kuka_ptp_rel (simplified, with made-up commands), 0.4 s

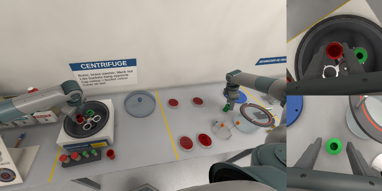R joints 58 72 -82 61 -107 74 119, 454 -812 71, -20 -29 -93, -83 56 0, 63. L joints 76 35 -92 102 60 -94 -55, 635 230 149, 19 28 -94, 83 -56 0, 41. Torso joints 871. Base. Head -18 46. Camera 133 -28 747, 66 -21 -72, -31 -95 0

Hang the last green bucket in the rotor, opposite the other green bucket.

L: PTP_REL {A1 -1.52, A2 -0.39, A3 -0.58, A4 -1.26, A5 -1.49, A6 1.43, A7 -0.08}
L: GRIP(30.9)
